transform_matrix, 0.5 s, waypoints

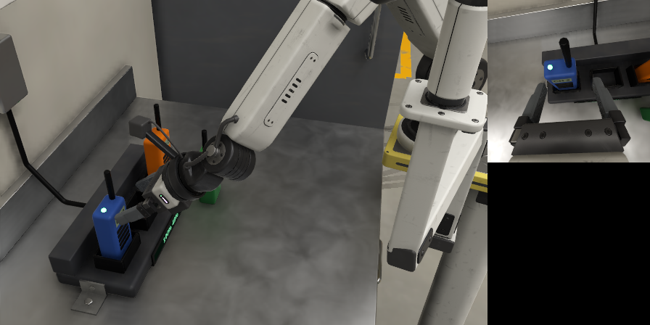R 506 412 152, 80 15 -58, 19 -98 0, 68. Camera 111 872 674, 33 -72 -61, -91 -42 0
matrix: 0.574 0.185 0.798 0.506 0.112 -0.983 0.148 0.412 0.811 0.005 -0.585 0.152; gripper: 0.068

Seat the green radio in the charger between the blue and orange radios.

matrix: 0.536 0.225 0.814 0.498 0.123 -0.974 0.188 0.222 0.835 -0.001 -0.550 0.208
